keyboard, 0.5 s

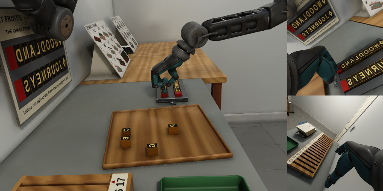R -267 -4 377, 0 100 0, -5 0 -100, 96, tips 15 -12 123, 21 106 124, 4 106 125, -13 107 122. L 49 294 814, -1 100 1, 100 2 -4, 0, tips 21 -44 80, 18 -42 122, 6 -44 74, -10 -40 66. Camera 1213, -3 35 94, 100 8 0

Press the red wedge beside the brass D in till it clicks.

L> a6 r48 w2 index 1 -1 0
